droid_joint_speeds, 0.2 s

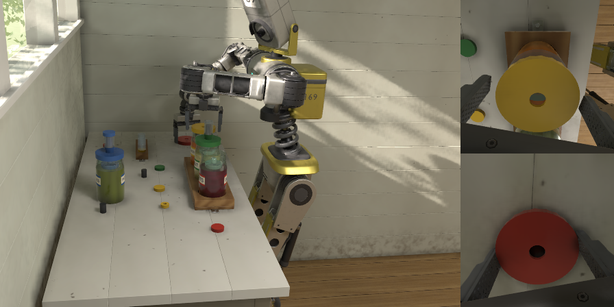R joints 61 90 -99 102 -99 53 -92, 289 -482 14, 0 0 -100, 96 29 0, 90. L joints 93 -12 -96 97 -88 83 5, 263 -138 180, 0 0 -100, -97 23 0, 110. Torso joints 456. Base. Camera 518 1670 750, -19 -92 -34, -98 18 5

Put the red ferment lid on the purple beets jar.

[0.00, 0.00, 0.00, 0.00, 0.00, 0.00, 0.00, 0.27, 0.03, 0.00, -0.02, 0.00, 0.03, -0.03, 1.95, 0.00, 0.000, 0.000, 0.000, 0.00]
